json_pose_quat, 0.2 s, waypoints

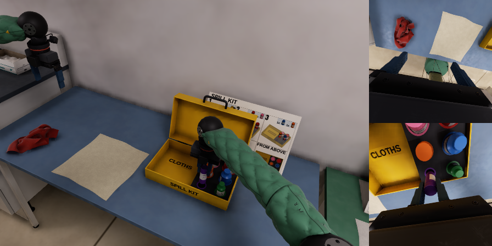R 739 -349 893, 0 -1 -100, -1 -100 1, 27. L 679 295 1137, 0 0 -100, 0 -100 0, 110. Base. Camera 84 -507 1634, 74 29 -61, 40 -91 6
{"right": {"position": [0.739, -0.349, 0.893], "rotation": [0.003, 1.000, -0.004, -0.001], "gripper": 0.027}, "left": {"position": [0.679, 0.295, 1.137], "rotation": [0.001, -1.000, -0.001, 0.001], "gripper": 0.110}, "base": [0.000, 0.000, 0.000]}

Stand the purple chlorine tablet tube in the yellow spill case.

{"right": {"position": [0.738, -0.348, 0.885], "rotation": [0.003, 1.000, -0.004, 0.000], "gripper": 0.019}, "left": {"position": [0.679, 0.296, 1.136], "rotation": [0.000, -1.000, -0.001, 0.000]}}
